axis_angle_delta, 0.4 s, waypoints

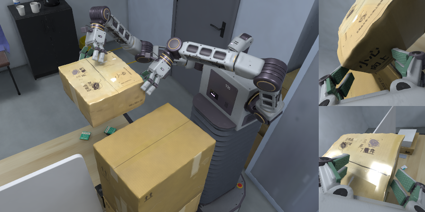R 731 -248 750, 53 57 -63, 26 -82 -52, 112. L 589 -38 695, 81 9 -58, -22 -87 -43, 107. Camera 1049 776 1468, -41 -60 -68, -84 54 3

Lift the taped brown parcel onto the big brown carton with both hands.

right position: -2.4 11.0 3.0; rotation: 0.72 0.10 0.69 4.4
left position: -2.4 7.4 2.0; rotation: 0.70 -0.40 0.59 3.5; gripper: 10.0
